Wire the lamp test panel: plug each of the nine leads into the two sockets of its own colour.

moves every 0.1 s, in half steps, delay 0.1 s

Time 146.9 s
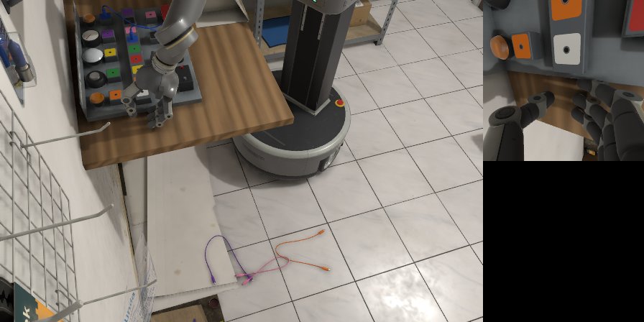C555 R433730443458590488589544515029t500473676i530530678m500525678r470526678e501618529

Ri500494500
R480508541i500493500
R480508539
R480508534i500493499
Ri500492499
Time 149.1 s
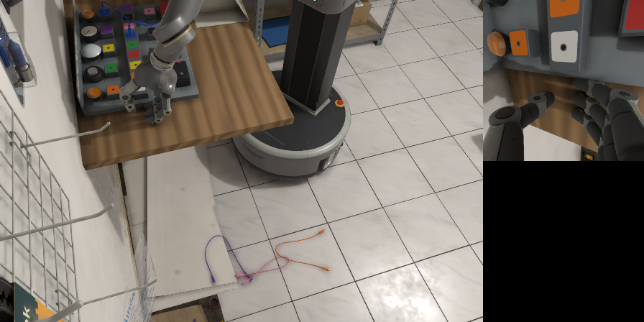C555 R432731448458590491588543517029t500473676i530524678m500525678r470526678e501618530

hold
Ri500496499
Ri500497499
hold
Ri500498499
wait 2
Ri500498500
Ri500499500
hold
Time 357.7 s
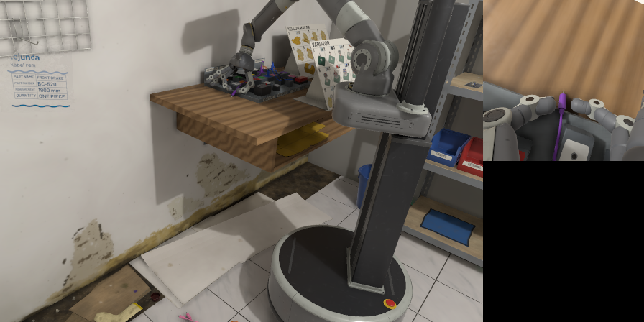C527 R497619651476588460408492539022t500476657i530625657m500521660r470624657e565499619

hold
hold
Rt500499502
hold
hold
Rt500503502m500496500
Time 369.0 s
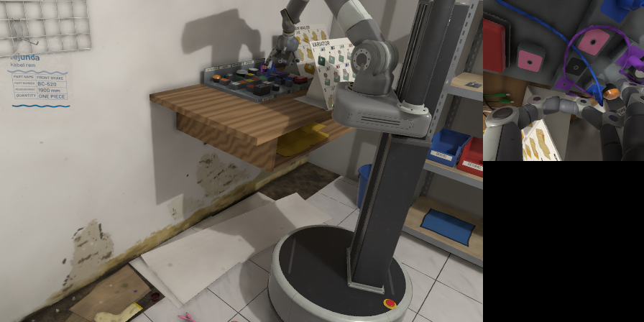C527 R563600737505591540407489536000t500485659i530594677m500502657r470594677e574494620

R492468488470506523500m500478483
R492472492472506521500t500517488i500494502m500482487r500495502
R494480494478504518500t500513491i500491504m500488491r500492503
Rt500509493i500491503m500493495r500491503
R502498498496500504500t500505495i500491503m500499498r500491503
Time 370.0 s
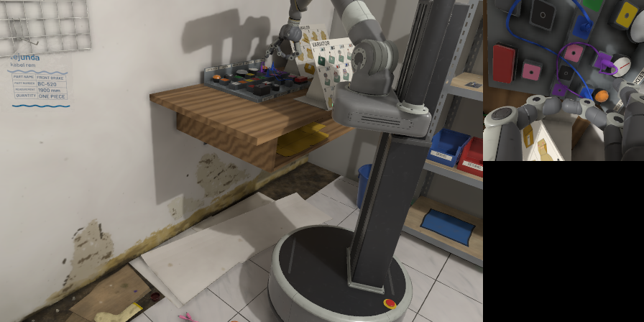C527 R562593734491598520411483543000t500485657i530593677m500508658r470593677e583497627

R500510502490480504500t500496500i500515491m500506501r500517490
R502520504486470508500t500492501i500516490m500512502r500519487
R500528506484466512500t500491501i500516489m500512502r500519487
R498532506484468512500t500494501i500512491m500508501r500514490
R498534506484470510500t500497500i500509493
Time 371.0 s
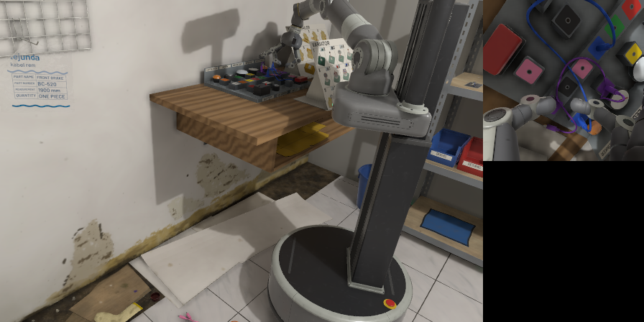C527 R561604735477597494403478509020t500477658i530624657m500521660r470624658e592522643

hold
R498516498
R500532500
R500540500
R500536500
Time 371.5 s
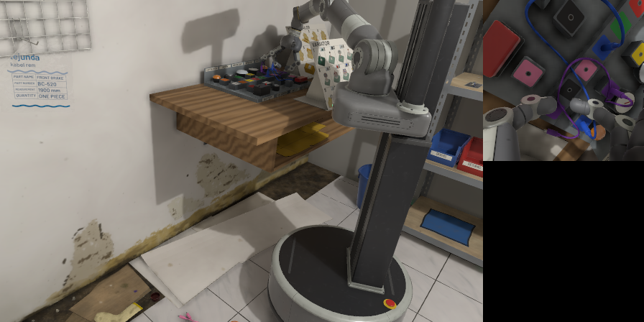C527 R560609735477597493403478509019t500478658i530625657m500520660r470624658e592523643

R500526498
R500516500
R500510500
Rt500499502
Rt500498503
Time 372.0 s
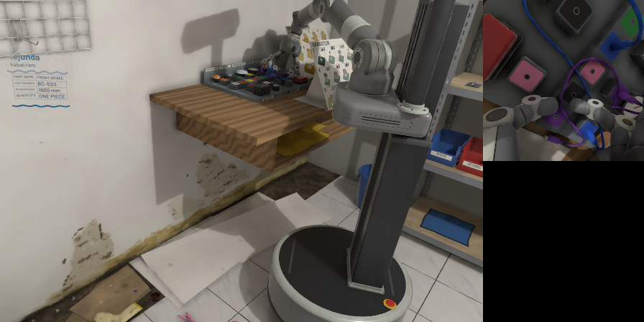C527 R561613735477597494403478509017t500480656i530625657m500520660r470624658e592525644

hold
Rt500501503m500496500
Rt500502502m500495500
Rt500503502m500495500
Rm500495500
Rt500502502m500495500
Rt500502502m500495500
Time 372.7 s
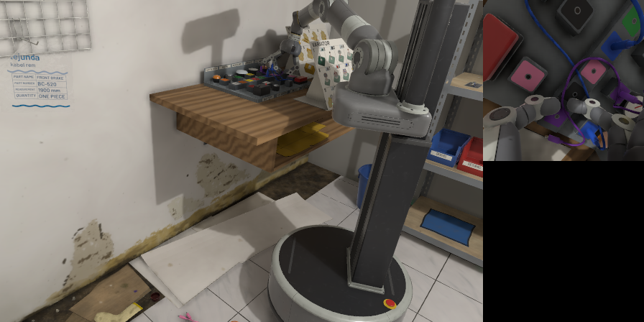C527 R561613735477597494403478509008t500484656i530625657m500515660r470624658e592525644

Rm500495500
Rt500502501m500495500
Rt500503501m500495500
Rm500495500
Rt500503501m500494499
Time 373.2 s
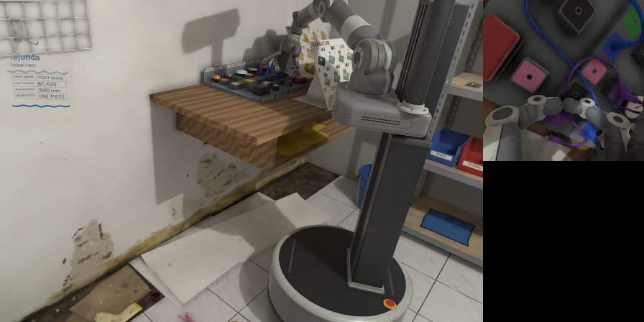C527 R561613735477597494403478509000t500487657i530625657m500508661r470624658e592525644

R498502498498500500500t500503501m500495499
R498496498t500504501
R498488500t500499500m500498498
R500480500t500502498i500498502m500493495r500499500
R502472500t500505497i500493506m500488493r500496504
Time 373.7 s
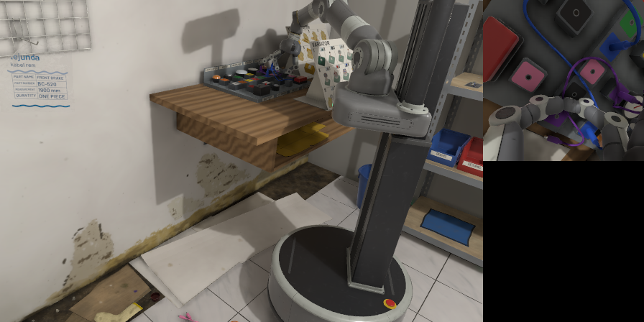C527 R560612735477597493403478509000t500489658i530625657m500507662r470624658e591525644

R500472500t500507496m500486491r500492507
R500482500i500492506r500492507
Ri500492506r500491507
Ri500492506r500492505
Ri500492505r500495503
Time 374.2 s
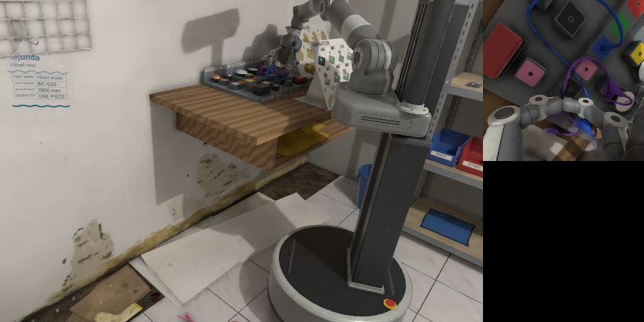C527 R560607735477597493403478509000t500488658i530616664m500506661r470614666e592523643

Ri500492505r500497502
R500496498i500492505r500493504
R502482498502504500500i500492505
R506464496506506500500i500492505r500496502
R510444492508510500500i500493504r500496502
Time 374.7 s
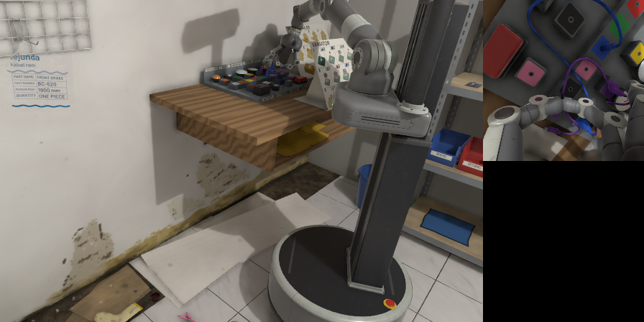C527 R561604735477597495403478511000t500488658i530603673m500506661r470603673e592518641

R512434486508516500500r500496502
R516432478504528502500i500498501
R523436468496538502500i500499500r500496502
R525448462486552504500
R525464458478564506500i500499500
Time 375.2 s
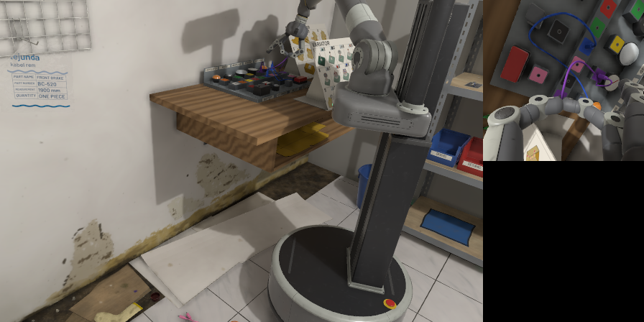C527 R566587729476597503410476535000t500488658i530597676m500506661r470598675e594498630

R523476456472570507500i500498501r500498501
R521482456470570509500
R517486456472570509500
R513486454474568507500
R507486446474570505500
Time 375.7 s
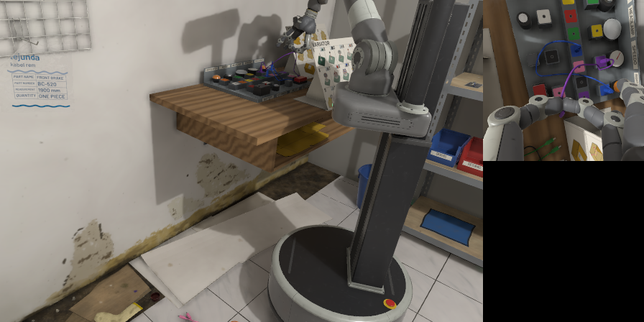C527 R571581718469595498449486585000t500488658i530595676m500506661r470597676e595491624

R501486442478572506500
R491486438484570504500
R481486432488570500500
R473490431490568498500
R469492433490566496500
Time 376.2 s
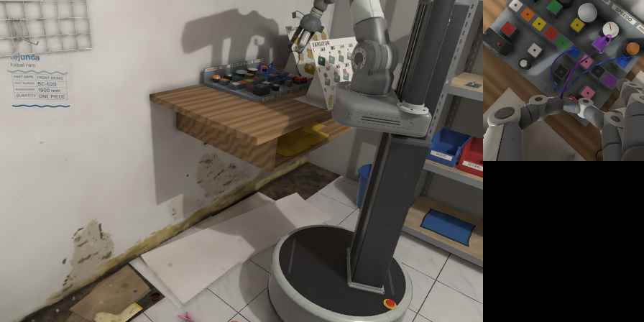C527 R570578702465594504516502599000t500488658i530595677m500506661r470596676e591476607

R467494437490562496500
R463496437492558494500
R461500437494554494500
R459502437494548494500
R457504437492544496500
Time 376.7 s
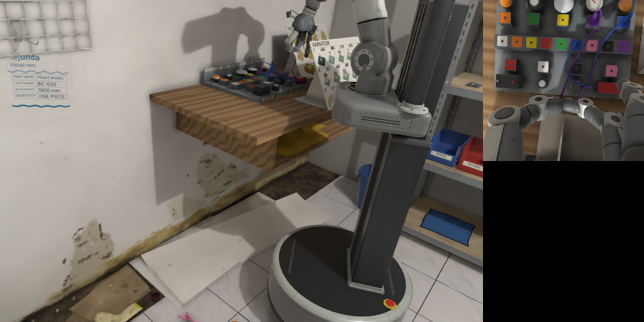C527 R560577682476596516571506570000t500488658i530595677m500506661r470596676e587465582

R457504439494542496500
R463504447494536496500
R471504459494528496500
R484504478496516498500
R494500490t500507496
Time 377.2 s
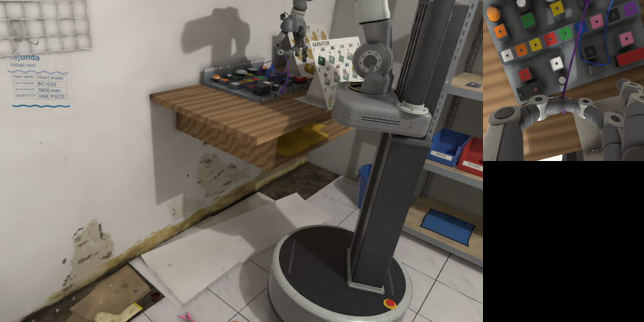C527 R551578670485597518590506543000t500488658i530595677m500506662r470596676e586463574

hold
R500500502500500500500
Rt500505497m500492494
Ri500502498r500501499
Ri500504498r500502498
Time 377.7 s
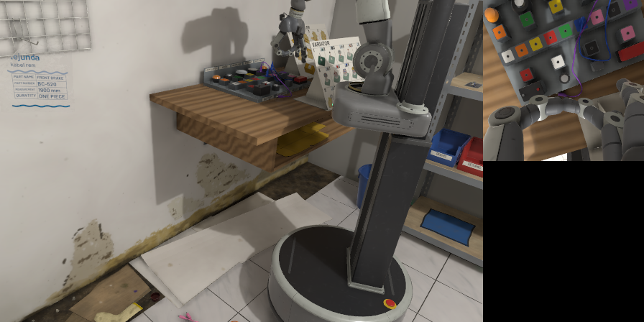C527 R550578668485597518591506541000t500489657i530595677m500506661r470596676e586463573

Rt500507496i500503498m500489492r500501499
R500502500500498500500t500504497i500497501m500492494r500497501
R502518494504490496500t500499499i500503498m500498496r500504498
R502538488508480490500t500491501i500518490m500509499r500516491
R502552484510474488500t500486502i500522487m500516500r500527483
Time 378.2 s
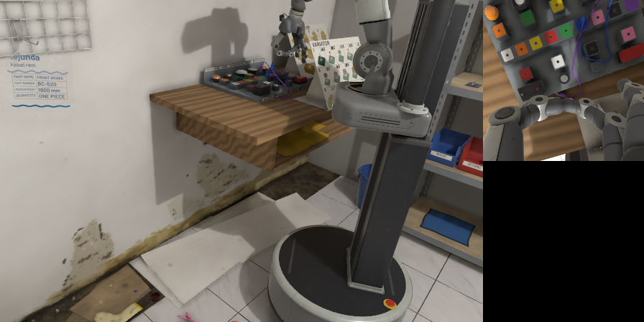C527 R551581668486597519589503546000t500488657i530597675m500507660r470598675e585463573

R502558484512470488500t500487502m500515501r500520487
R504562482514468486500t500492500i500514489r500514489
R504566480516466486500m500504500
R502566480516466486500m500501500
R504562482514468486500
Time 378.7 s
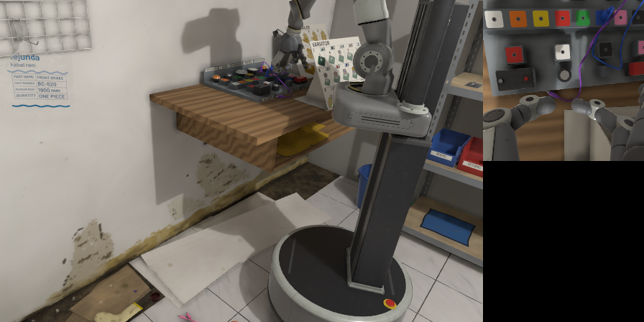C527 R552596663491596528572487568024t500476658i530622659m500523660r470623658e581464574

R504552484510476490500m500499500
R502542488506488494500
R502530490t500501501
R500522494500498500500
R502512496
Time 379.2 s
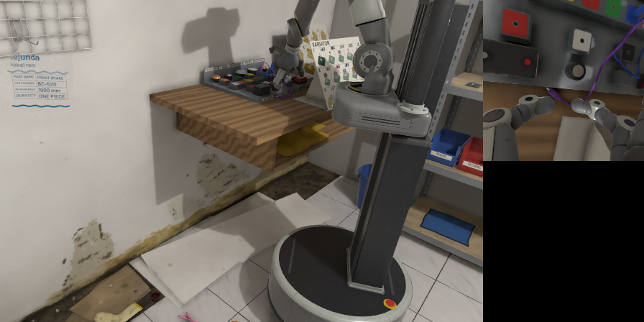C527 R552610660493594534557476579023t500475658i530624657m500522660r470624657e576468579

R502504500500500500500
hold
R500498500
R500502500
R500520498
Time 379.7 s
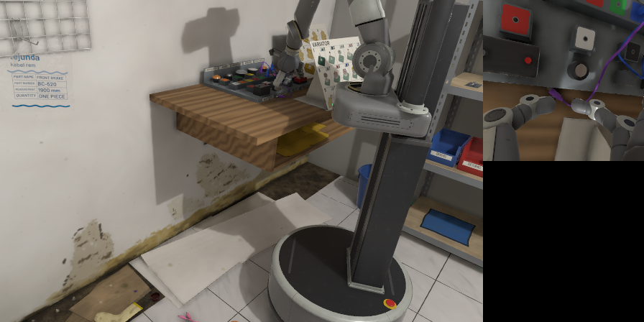C527 R553611660493594534557476579023t500476658i530624657m500522660r470624657e576468579

R500538498
R500546500
R500544500
R500530500
R498516500
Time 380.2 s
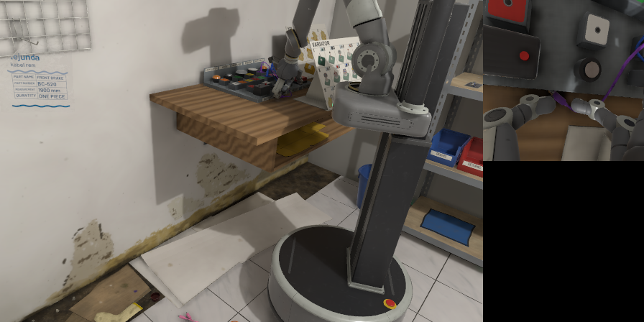C527 R552621659493594534557476579021t500477656i530624657m500522660r470624657e572472587

R500512500
hold
Rt500496504
Rt500495505
Rt500498504m500496500
Rt500500504m500495500
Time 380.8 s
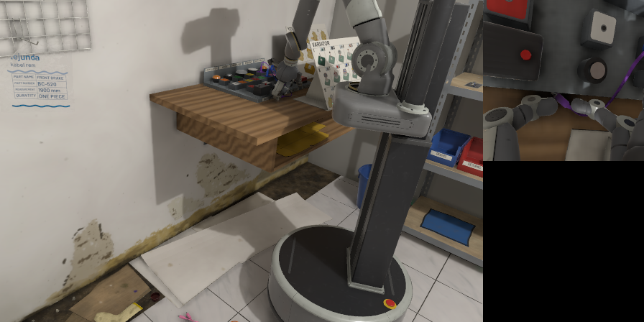C527 R552622659492594534557476579019t500479655i530624657m500522660r470624657e572472588

Rt500501503m500495500
Rm500495500
Rt500500503m500498500
Rt500500503m500500499
Rt500496503m500497499
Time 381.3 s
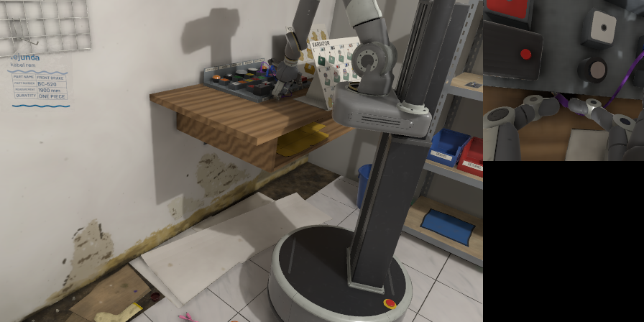C527 R552622659492594534557476579012t500482655i530624657m500517661r470624657e572472588

Rt500498502i500497503m500494497r500496503
Rt500499501i500493506m500491496r500493506
Rt500501501m500491495r500493506
Ri500492506m500491496r500492506
Rt500501502i500492506r500492506
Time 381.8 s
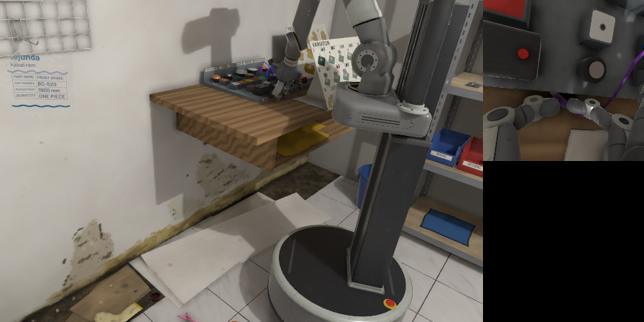C527 R552622659492594534557476579008t500483653i530619662m500515659r470619661e572472588

Ri500492506r500492506
Ri500492505m500492497r500492505
Rt500500502i500492505r500492505
R500508500t500501502i500492505m500491497r500492505
R502508496t500503501i500492505m500489495r500492505
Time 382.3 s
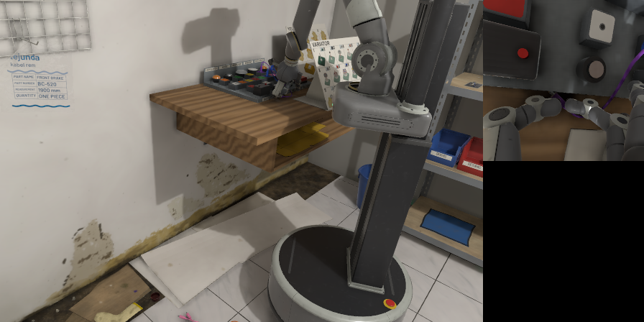C527 R552622659492594534557476579004t500485653i530607670m500512659r470606670e573472588

R506508492i500492504m500489494r500492504
R510508490t500503501i500495502m500488494
R510506488t500501502i500497501m500492497
R512502488t500500502m500496500r500500499
R512500488t500501502i500502499m500496500r500503499
